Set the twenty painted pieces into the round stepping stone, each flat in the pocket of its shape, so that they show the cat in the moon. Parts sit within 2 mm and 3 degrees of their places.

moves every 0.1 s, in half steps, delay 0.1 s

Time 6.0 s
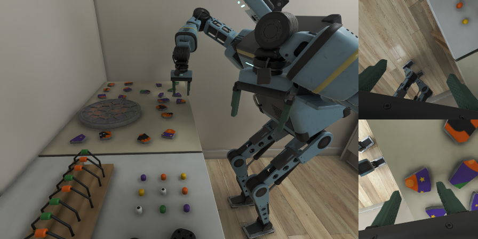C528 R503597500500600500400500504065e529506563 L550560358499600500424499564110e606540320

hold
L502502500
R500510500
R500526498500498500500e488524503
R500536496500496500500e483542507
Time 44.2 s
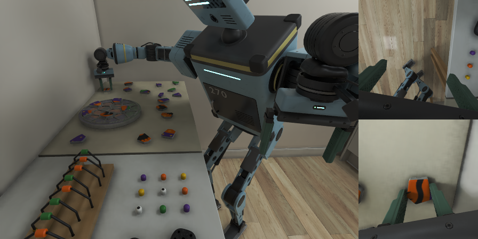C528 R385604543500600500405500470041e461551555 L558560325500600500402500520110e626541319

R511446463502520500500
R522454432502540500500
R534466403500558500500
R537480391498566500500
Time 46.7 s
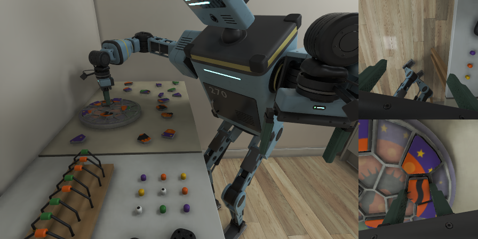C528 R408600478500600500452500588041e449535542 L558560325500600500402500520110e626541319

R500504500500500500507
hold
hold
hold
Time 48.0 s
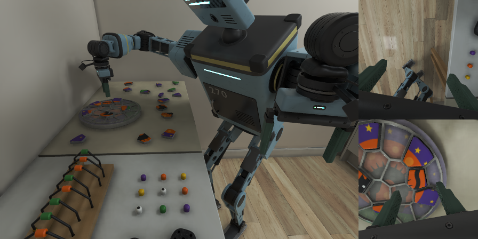C528 R408589479500600500452500588064e451534544 L558560325500600500402500520110e626541319

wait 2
R500498500
R498498502500498502500
R496496502
R496494504502496502500
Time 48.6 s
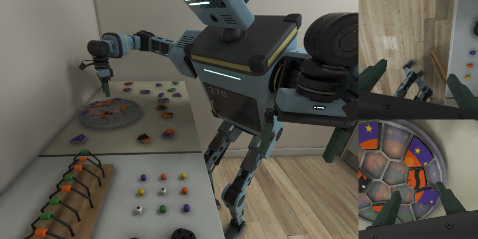C528 R408588479499600500452500588064e451534544 L558560325500600500402500520110e626541319

R497492506502494502500
R497492506502494502500e502490500
R495492508504494502500e502482498
R493488511504492504500e504486502
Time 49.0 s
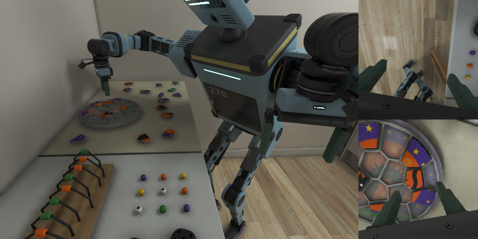C528 R407587480498600501448498586064e451532544 L558560325500600500402500520110e626541319

R493488513504490504500e504492504
R493486515504490504500e504488502
R491486517504492504500e506484503
R492484519504490504500e508484505
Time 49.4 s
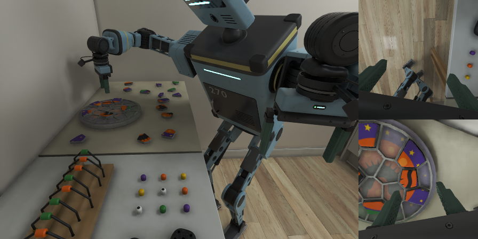C528 R405584483495600505443494582064e452529545 L558561325500600500402500520110e626541319

R492482521504490504500e508484505
R492482523506490503500e508486505
R490480527506490503500e511484507
R491480531506490503500e513484509
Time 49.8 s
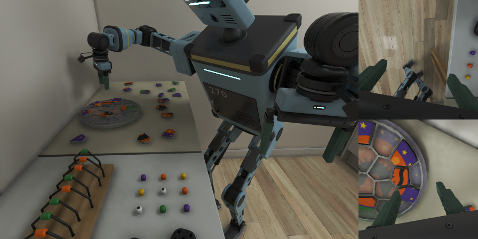C528 R403580488492599508437489576064e454526546 L558560325500600500402500520110e626541319

R493478533506488503500e515484511
R493478535508488503500e515486511
R493478537508490503500e517482511
R495480541506492501500e519486514
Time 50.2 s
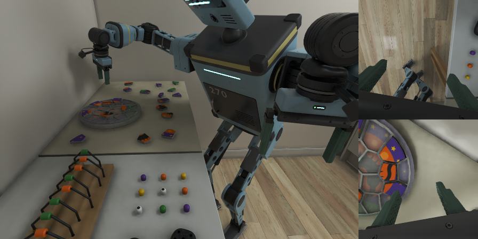C528 R402575496488599512431483570064e458523549 L558561325500600500402500520110e626541319

R498480544506492501500e521488516
R498480546506492501500e524490518
R500482546506492501500e524492518
R502484548506492499500e524494518
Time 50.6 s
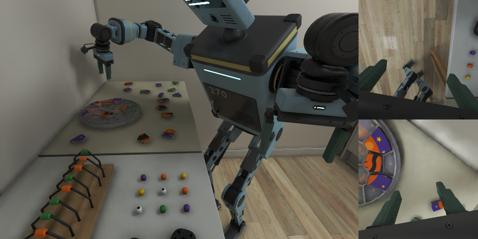C528 R401571505486598515427479565064e463521553 L558560325500600500402500520110e626541319

R502486550504492500500e526496520
R504488552504492500500e528498522
R508492551504492498500e528502522
R510496549502492496500e526506520
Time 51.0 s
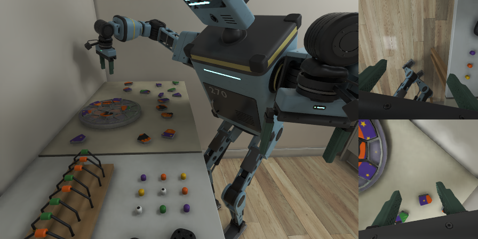C528 R401568517485597518423478559064e469520558 L558560325500600500402500520110e626541319

R510498549502494496500e526508520
R512502549502494496500e526510520
R514506547500494496500e528514522
R516508543498494496500e528518522
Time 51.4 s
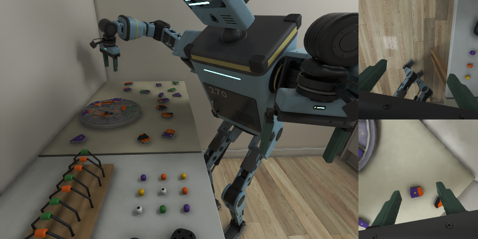C528 R404568527487598517419480555064e475523562 L558560325500600500402500520110e626541319

R515510541498494496500e526520520
R517514537498492494500e524522518
R517518535498492494500e521524516
R517520531496494494500e519524514
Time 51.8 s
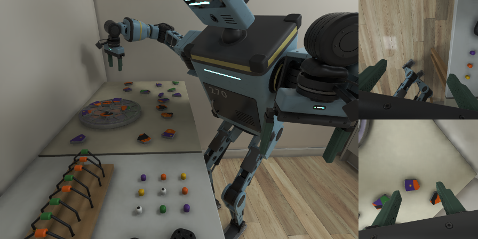C528 R407571536490598514415484551064e480527566 L558560325500600500402500520110e626541319

R516522527496494494500e517522513
R516524523496492494500e517526513
R516524519494492495500e515528511
R513524517494492495500e513526509
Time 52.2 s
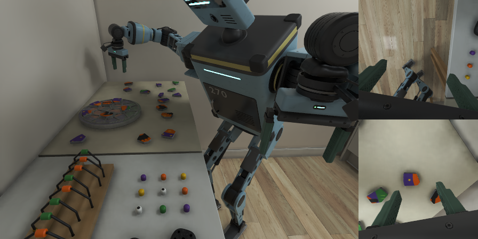C528 R411576542493599510412489546064e484533569 L558560325500600500402500520110e626541319

R513524515496492494500e515524509
R513522511496494496500e513520507
R513522507494494497500e508522505
R510520505494494497500e504524504
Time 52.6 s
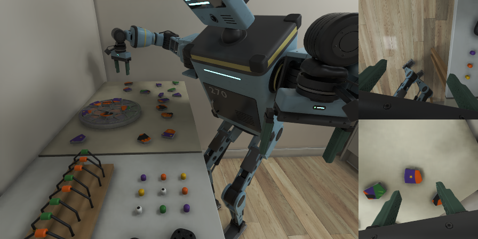C528 R414581545496600506409494542064e487538571 L558560325500600500402500520110e626541319

R508518503496494496500e506522503
R506518501496494496500e504514502
R506516501496496496500e504512502
R506512501498496498500e504510502
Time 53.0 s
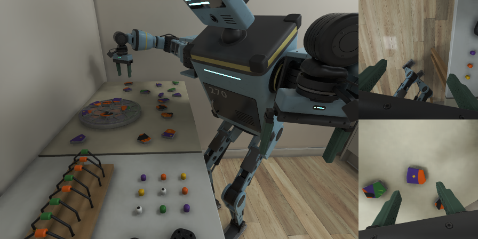C528 R415585546499600502407498538064e488542571 L558561325500600500402500520110e626541319

R504508502498496498500e504508502
R502506500e504506502
R502504500e504506502
hold
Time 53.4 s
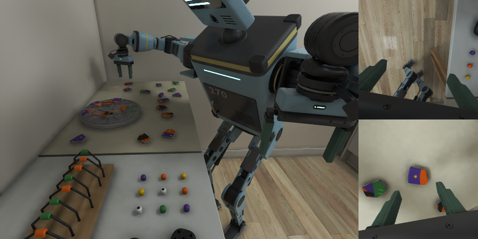C528 R416587546500600500407500536064e488543572 L558560325500600500402500520110e626541319

R500500500
hold
hold
R500504500
R502518502
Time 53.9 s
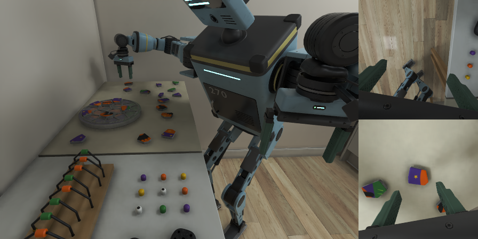C528 R416588546500600500407500536064e488543572 L558560325500600500402500520110e626541319

R504536504
R504552504
R504560502
R502560502e504510502
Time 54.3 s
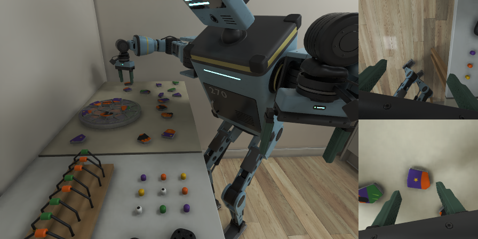C528 R417598546500600501407500536064e490543572 L558560325500600500402500520110e626541319

R502552502
R500536500
R500520500
R500508500
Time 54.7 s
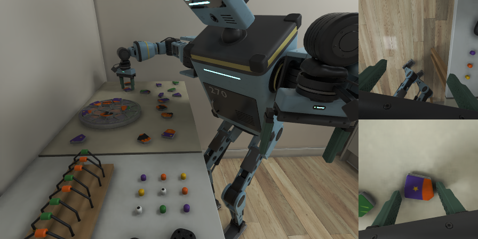C528 R417607547500600500407500536064e490545572 L558561325500600500402500520110e626541319

hold
hold
R500500500498500500480
hold
hold
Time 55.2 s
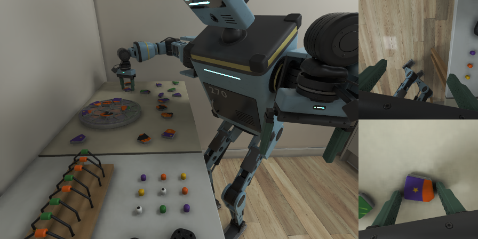C528 R417607547500600500407500536053e490545572 L558560325500600500402500520110e626541319

hold
hold
hold
R500482500500500500490
R500464498
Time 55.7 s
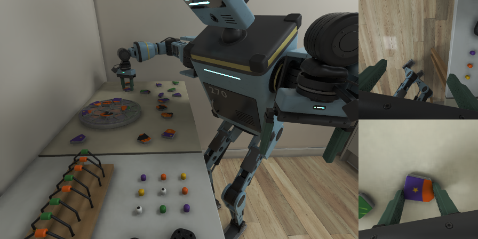C528 R417605547500600500407500536051e490545572 L558560325500600500402500520110e626541319

R498452482500506500500
R494446458500516500500e481500494
R487454419502532500500e459504485
R482466385502544500500
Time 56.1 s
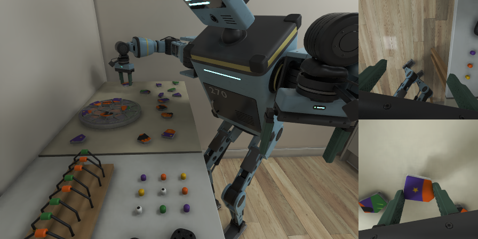C528 R416595537500600500412500548051e485544571 L558560325500600500402500520110e626541319

R479480371500550500500
R481492369498552500500
R481498369500552500500
R481500371500552500500
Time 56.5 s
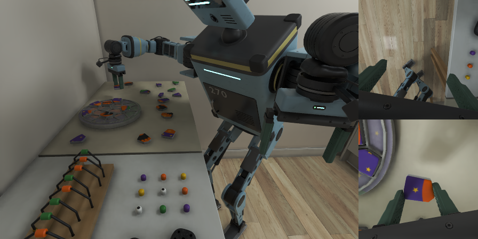C528 R412592508500600501437500577051e468543561 L558560325500600500402500520110e626541319

R481500371498552500500
R481500371498552500500
R481500371500552500500
R481500371500552502500e428500410
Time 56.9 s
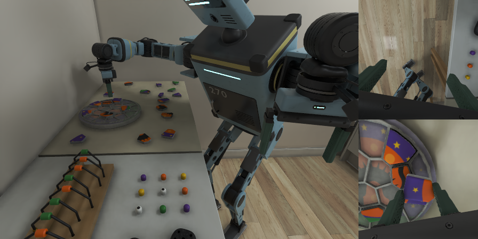C528 R409592479501600500471500596051e450544544 L558560325500600500402500520110e626541319

R481504371500552502500e436494403
R481508373500550502500
R484514383500546502500
R485516399498540500500
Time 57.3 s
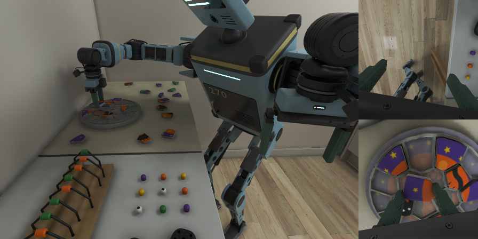C528 R405594452500600501509499600051e438544521 L558560325500600500402500520110e626541319

R488514429498530500500
R494510458500518502500
R498506482500508502500
hold
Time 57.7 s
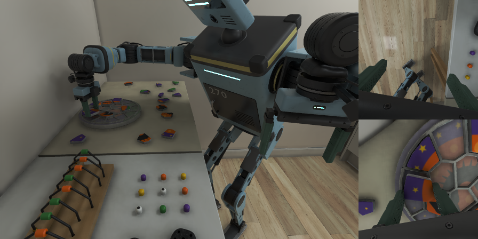C528 R404597440500600501524500597051e435545511 L558560325500600500402500520110e626541319

R498500500
hold
hold
R496504498
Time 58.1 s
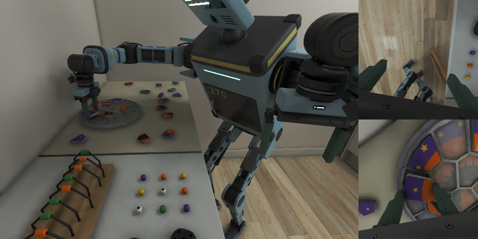C528 R404597440500600500524500597051e435545511 L558560325500600500402500520110e626541319

R492510497
R494516499
R500518500
R502514500
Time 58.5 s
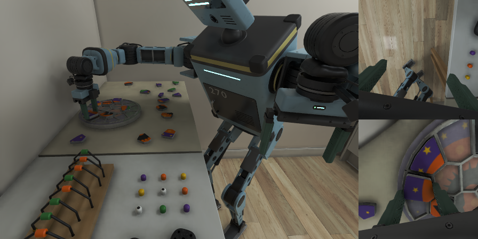C528 R403600440500600500524500597051e434546510 L558560325500600500402500520110e626541319

R500508500500500500510
R500502500500500500507
R500500500
hold
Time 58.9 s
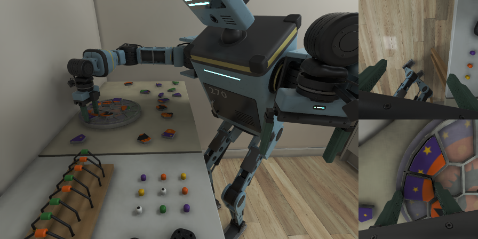C528 R403601440500600500524500597058e434546510 L558560325500600500402500520110e626541319

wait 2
R500486500
R500472502500500500512
R502468518500494500500
R504472542500484500500
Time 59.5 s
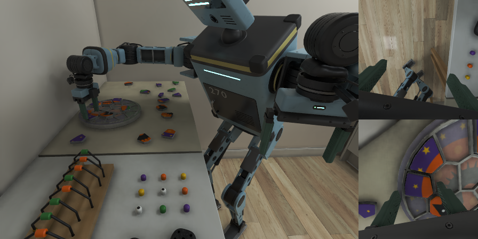C528 R403596441500600500522500597070e435545511 L558561325500600500402500520110e626541319

R505478582500470498500
R508484614500458498500
R509492630500452500500e547494606
R511496630500452500500e555490604
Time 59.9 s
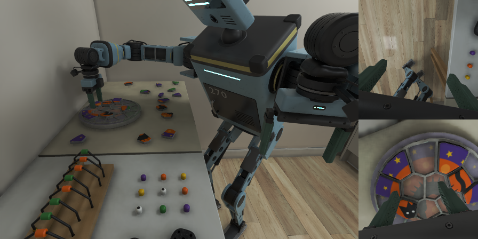C528 R404592464499600500494500600070e442544531 L558560325500600500402500520110e626541319

R511498630500452498500
R509500628500452498500
R509500630500450500500
R509500630500450500500
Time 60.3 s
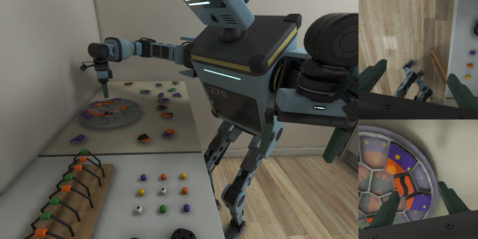C528 R405592493500600499458500591070e456544551 L558561325500600500402500520110e626541319

R509500630502452500500
R509500630502452500500
R509500630500450498500
R509500628500450498500e563504539
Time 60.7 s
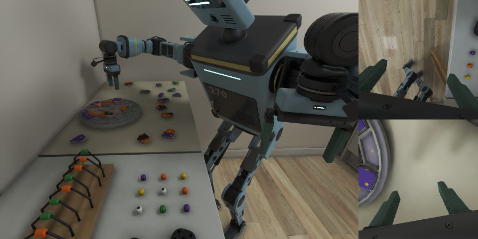C528 R407592522500600499428500569070e472543564 L558560325500600500402500520110e626541319

R509500630500450500500e557506531
R509502630500450500500e552504526
R509506628502452500500e542502519
R509510628502452500500
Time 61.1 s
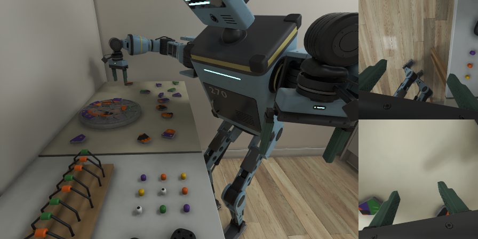C528 R409593550500600500408501538070e483544570 L558561325500600500402500520110e626541319

R508514618500454500500
R507520602500460502500
R504518574502472502500
R502512544502482500500
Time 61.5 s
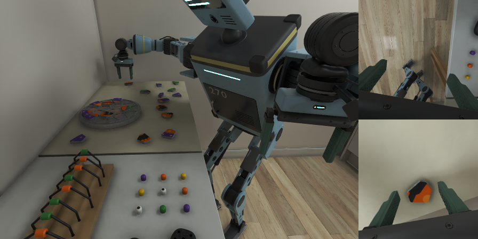C528 R410597573500600500401500510070e487544571 L558560325500600500402500520110e626541319

R500506518
hold
hold
R504516502
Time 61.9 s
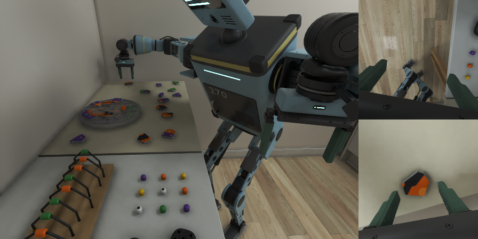C528 R410597575500600500400500507070e487544571 L558560325500600500402500520110e626541319

R508534503500502500500
R508538503e510512503
R504534502500502500500
R502526500
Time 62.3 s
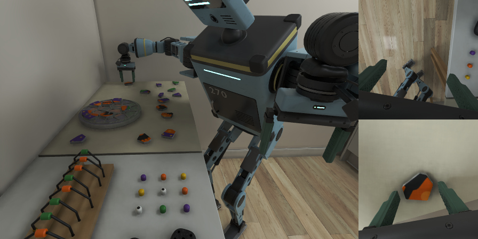C528 R411605576500600500400500508070e488545572 L558560325500600500402500520110e626541319

R500516500
hold
hold
R500500500500500500480
